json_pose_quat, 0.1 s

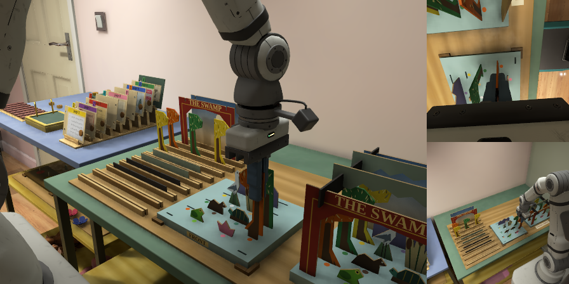R 463 -83 120, 1 -1 -100, -100 -4 -1, 3. Base. Camera 21 -421 411, 67 66 -34, 70 -71 -1
{"arm": {"position": [0.463, -0.083, 0.120], "rotation": [0.002, 0.720, -0.694, 0.007], "gripper": 0.003}, "base": [0.000, 0.000, 0.000]}

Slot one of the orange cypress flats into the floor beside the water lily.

{"arm": {"position": [0.463, -0.083, 0.116], "gripper": 0.000}}
